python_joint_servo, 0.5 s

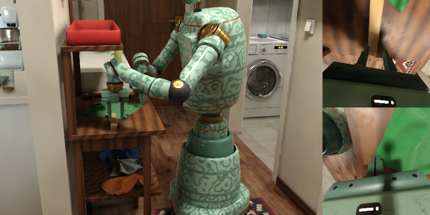R joints 41 16 -56 117 151 157 82, 364 -58 796, 0 1 -100, 98 18 0, 2. L joints 54 37 -44 97 105 -133 -7, 512 251 831, 0 0 -100, -99 11 0, 39. Torso joints 269. Base. Camera 572 1622 1324, -17 -93 -31, -98 18 0
right.servo_j([0.719, 0.283, -0.986, 2.047, 2.638, 2.741, 1.431])
right.gripper.move(0.002)
left.servo_j([0.950, 0.654, -0.766, 1.700, 1.830, -2.326, -0.123])
left.gripper.move(0.039)
torso.move(0.269)
base.move(0.000, 0.000, 0.000)

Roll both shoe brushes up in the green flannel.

right.servo_j([0.721, 0.284, -0.986, 2.048, 2.639, 2.743, 1.431])
right.gripper.move(0.000)
left.servo_j([0.960, 0.594, -0.853, 1.808, 1.864, -2.377, -0.034])
left.gripper.move(0.036)
